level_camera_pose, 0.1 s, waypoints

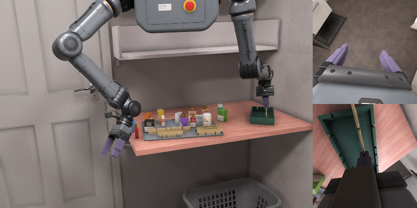R 616 465 1595, 12 99 0, 93 -11 -36, 2. L -211 483 1080, -42 74 -53, -55 26 80, 94. Base. Camera 536, -1 25 97, 100 4 0
R654616649512599500593489464002 L447621520458574447445526580094 B500500500

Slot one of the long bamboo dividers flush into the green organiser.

R654617648512599500593488464000 L447621520458574448445525580094
